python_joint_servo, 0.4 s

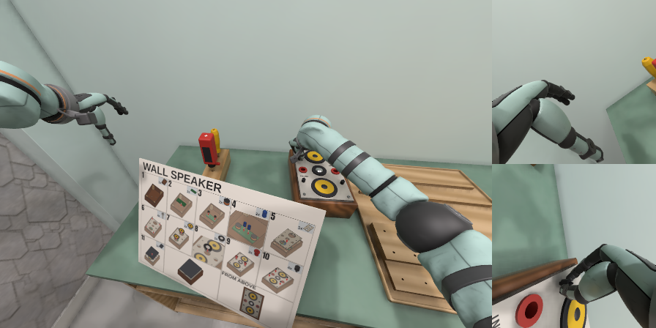R joints 82 26 -44 59 58 -80 30, 733 -96 101, 17 -32 -93, 87 49 -1, 2, tips 13 28 104, 14 48 105, 6 37 56. L joints 75 110 -47 120 85 -66 77, 540 397 317, 34 6 -94, -92 -18 -35, 81, tips 13 8 104, 18 -86 105, 3 -87 105. Torso joints 163. Base. Head 9 29. Camera 206 15 523, 73 13 -67, 15 -99 -3
right.servo_j([1.425, 0.447, -0.768, 1.025, 1.011, -1.393, 0.515])
right.gripper.move(0.002)
right.move_thumb(0.013, 0.028, 0.104)
right.move_index(0.014, 0.048, 0.105)
right.move_middle(0.006, 0.037, 0.056)
left.servo_j([1.317, 1.926, -0.812, 2.094, 1.491, -1.151, 1.339])
left.gripper.move(0.081)
left.move_thumb(0.013, 0.008, 0.104)
left.move_index(0.018, -0.086, 0.105)
left.move_middle(0.003, -0.087, 0.105)
torso.move(0.163)
base.move(0.000, 0.000, 0.000)
head.move(0.152, 0.500)

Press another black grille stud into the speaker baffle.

right.servo_j([1.420, 0.446, -0.769, 1.025, 1.007, -1.388, 0.514])
right.gripper.move(0.000)
right.move_thumb(0.015, 0.034, 0.102)
right.move_index(0.014, 0.043, 0.104)
right.move_middle(0.006, 0.037, 0.057)
left.move_index(0.018, -0.087, 0.105)
left.move_middle(0.003, -0.086, 0.105)
